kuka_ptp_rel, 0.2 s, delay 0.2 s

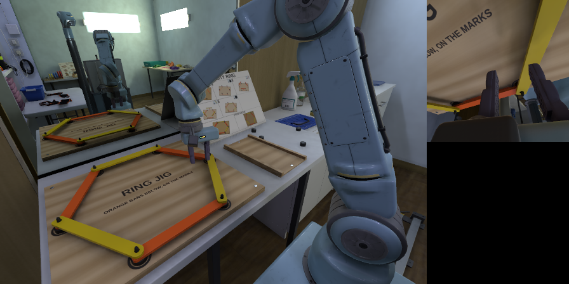R joints -17 17 -1 110 -13 70 10, 457 131 95, -13 6 -99, -30 -95 -2, 36. Torso joints 412. Base. Camera 25 400 399, 70 -56 -44, -63 -77 -3

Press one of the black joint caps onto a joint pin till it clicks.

PTP_REL {A1 4.88, A2 0.76, A3 -2.75, A4 -0.99, A5 1.55, A6 1.81, A7 -1.43}
